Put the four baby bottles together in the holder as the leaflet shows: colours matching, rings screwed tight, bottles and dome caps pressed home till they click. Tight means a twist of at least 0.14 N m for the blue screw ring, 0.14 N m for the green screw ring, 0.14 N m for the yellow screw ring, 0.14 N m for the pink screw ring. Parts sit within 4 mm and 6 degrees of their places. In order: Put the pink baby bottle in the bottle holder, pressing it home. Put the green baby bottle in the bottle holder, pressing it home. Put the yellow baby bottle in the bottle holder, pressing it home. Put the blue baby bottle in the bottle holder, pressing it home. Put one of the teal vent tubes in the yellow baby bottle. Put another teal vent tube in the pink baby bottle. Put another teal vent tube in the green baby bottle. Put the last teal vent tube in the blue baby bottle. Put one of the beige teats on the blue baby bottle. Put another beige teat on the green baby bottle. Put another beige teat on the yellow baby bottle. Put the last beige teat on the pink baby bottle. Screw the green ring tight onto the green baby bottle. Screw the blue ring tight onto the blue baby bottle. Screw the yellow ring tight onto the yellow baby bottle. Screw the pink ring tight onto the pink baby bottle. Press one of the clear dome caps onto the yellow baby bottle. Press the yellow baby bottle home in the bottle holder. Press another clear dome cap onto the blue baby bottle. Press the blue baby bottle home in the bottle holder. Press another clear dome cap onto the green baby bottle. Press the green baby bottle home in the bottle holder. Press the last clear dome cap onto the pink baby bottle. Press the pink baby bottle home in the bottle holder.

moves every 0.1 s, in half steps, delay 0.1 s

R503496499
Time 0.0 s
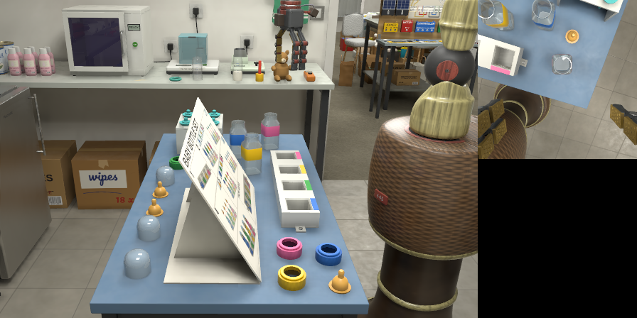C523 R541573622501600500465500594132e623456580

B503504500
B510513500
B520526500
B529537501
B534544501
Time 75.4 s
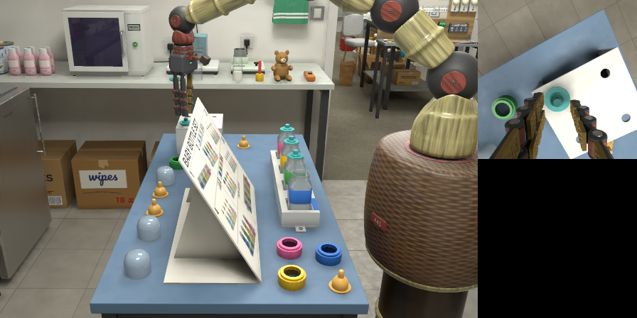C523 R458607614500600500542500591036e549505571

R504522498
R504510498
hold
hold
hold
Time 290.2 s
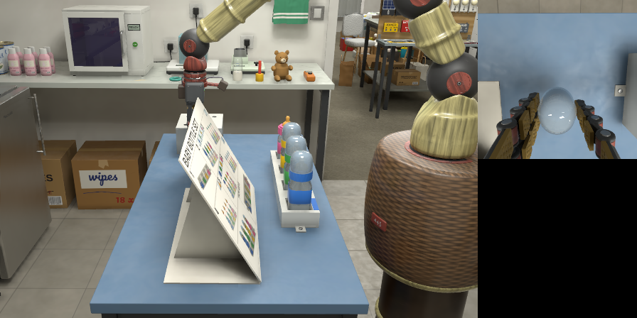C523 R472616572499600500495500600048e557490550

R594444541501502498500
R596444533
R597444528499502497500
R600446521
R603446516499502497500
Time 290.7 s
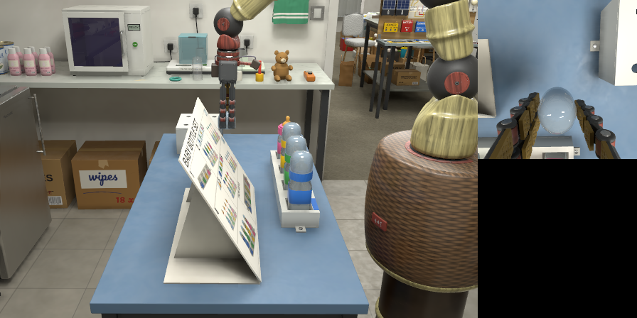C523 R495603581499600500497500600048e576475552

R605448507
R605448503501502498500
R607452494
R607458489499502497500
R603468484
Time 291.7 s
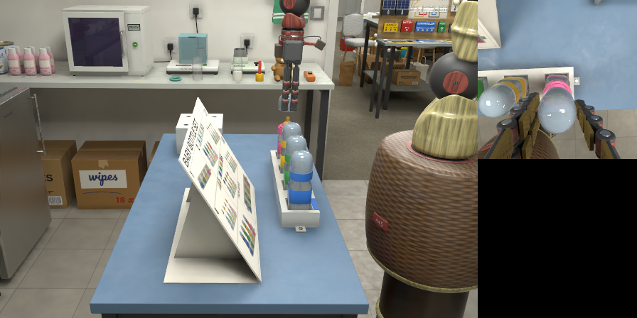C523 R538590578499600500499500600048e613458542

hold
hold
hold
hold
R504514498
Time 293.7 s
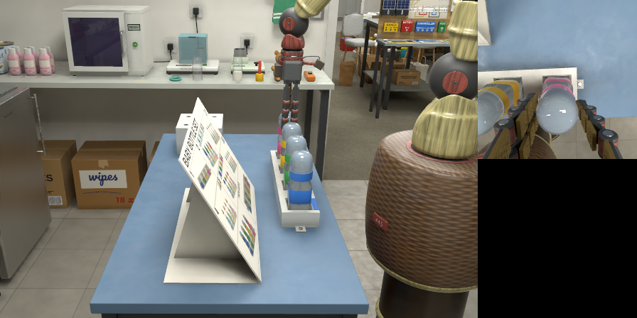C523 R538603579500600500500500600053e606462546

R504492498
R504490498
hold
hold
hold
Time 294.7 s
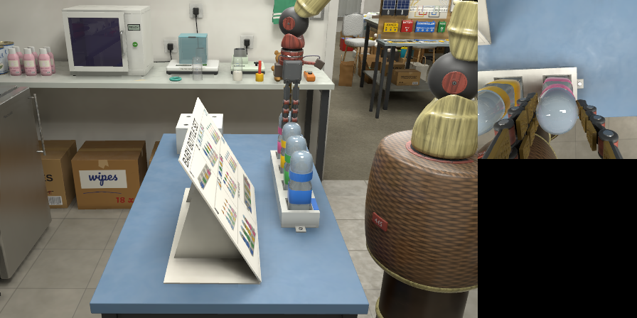C523 R538603578500600500499500600053e607462545

hold
hold
hold
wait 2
R503510499499506502500
R501526498499510502500
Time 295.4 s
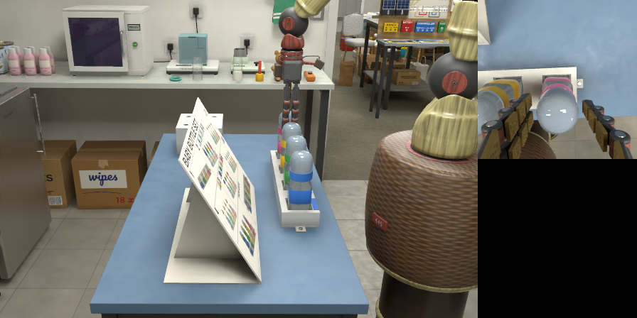C523 R538603578500600500499500600070e606462545

R501550498500512500500
R501562498500510500500
R504564498
R504552498
R504538498
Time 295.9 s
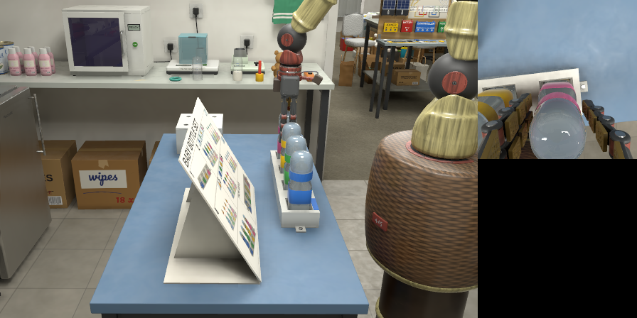C523 R538615578500600500507500600070e599466549

R504524498
R503510499
R503502499
hold
R504498498500500500470
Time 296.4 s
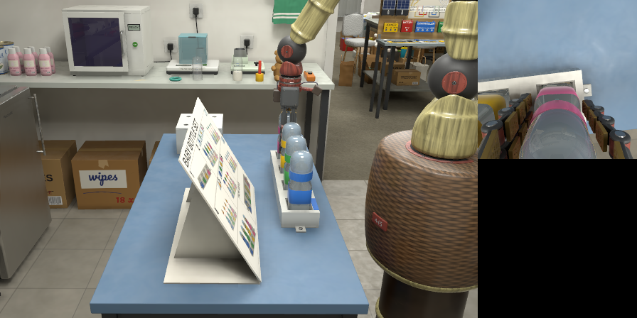C523 R538622578500600500507500600070e595469551

R503496499
hold
hold
hold
hold
hold
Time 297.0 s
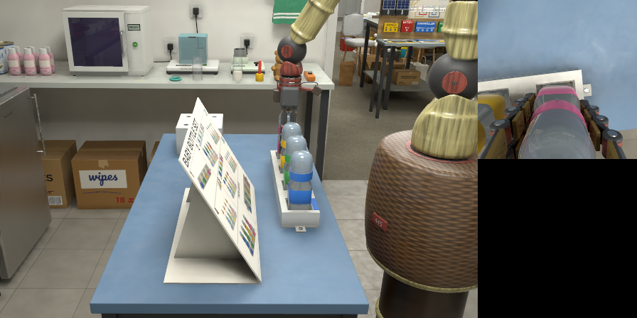C523 R538622578500600500507500600055e595469551

hold
hold
hold
R503498499500492500500
R503498499500484500500
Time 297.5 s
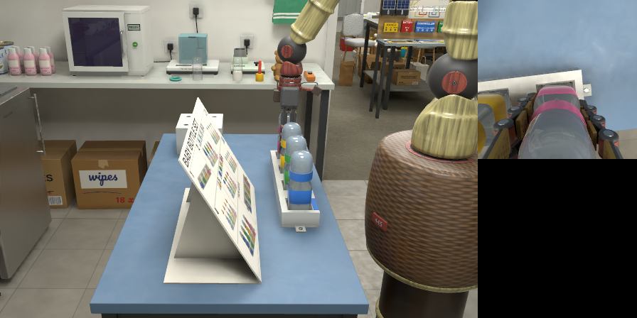C523 R538622578500600500507500600053e595469551

hold
hold
R502500497
hold
hold
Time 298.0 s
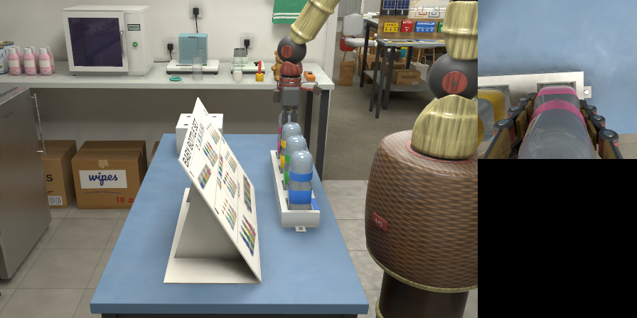C523 R538622578500600500500500600053e595469551

R503502499
R503510499
R503516499
R504518498
hold
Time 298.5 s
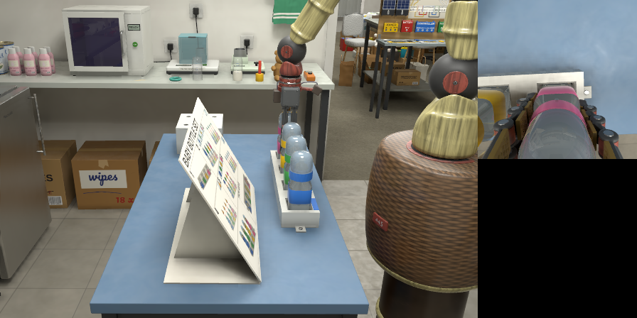C523 R538622578500600500500500600053e594469551

hold
R504510498
R503504499
R503500499
R504496498
R503494499
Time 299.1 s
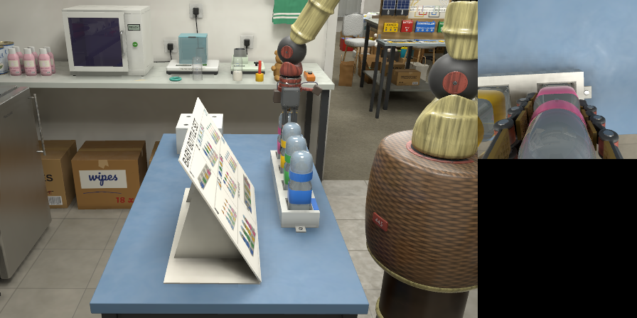C523 R538622578500600500500500600053e595469551

R501492498
hold
hold
R501494498500500500519
R501496498
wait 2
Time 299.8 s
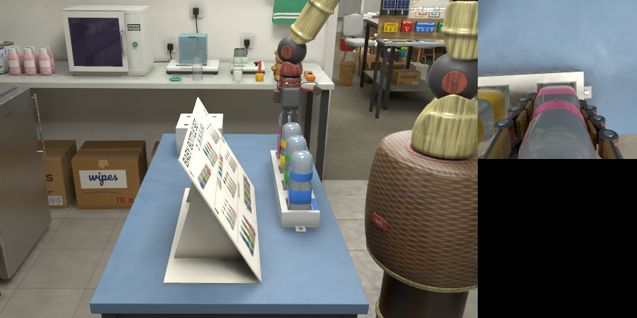C523 R538622578500600500500500600053e595469551

hold
R504498498
hold
hold
hold
R503482499
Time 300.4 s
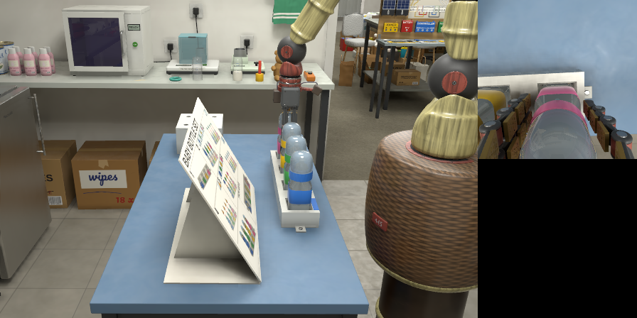C523 R538622578500600500500500600072e595469551

R503462499
R503432499
R504414498
R503400499
R503396499
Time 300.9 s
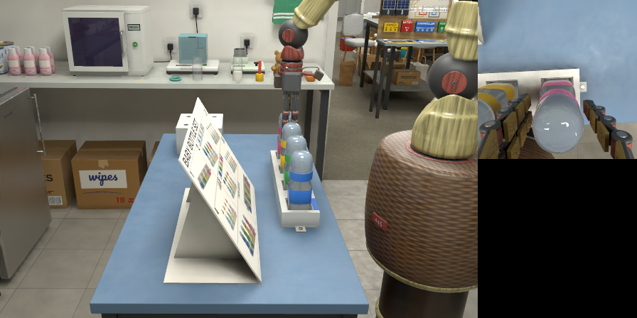C523 R539609578500600500500500600072e602464547

R500392500
R500392500
R507392500
R517396500
R530408499
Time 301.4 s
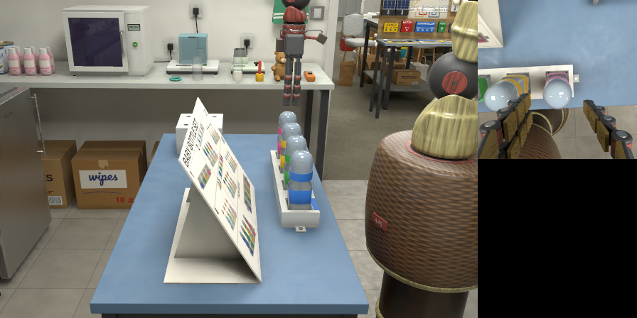C523 R539583578500600500500500600072e616457540

R543426498
R544454499
R539476500
R523492499
hold
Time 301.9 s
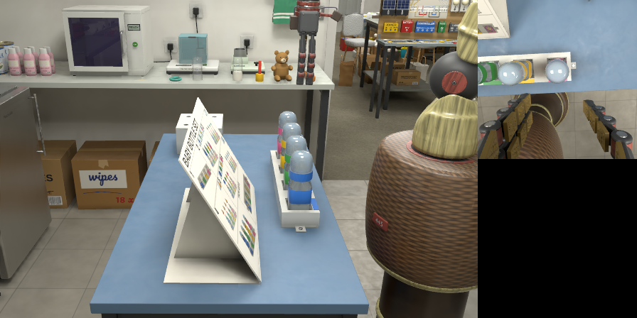C523 R548570578499600500500500600072e629454534

R503498499
hold
hold
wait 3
R504496501
hold
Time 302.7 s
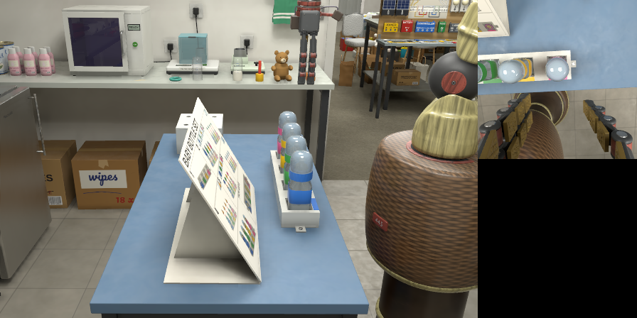C523 R548570578500600500500500600072e630454534

hold
hold
hold
hold
hold
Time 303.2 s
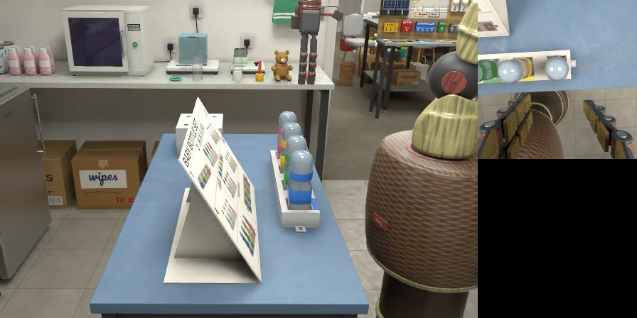C523 R549570578500600500500500600072e630454534

hold
hold
hold
hold
hold
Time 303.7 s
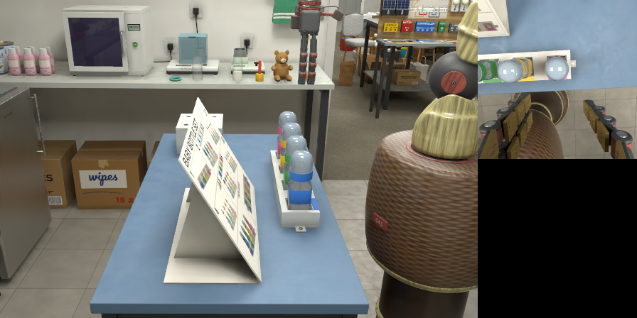C523 R549570578500600500500500600072e630454534

done
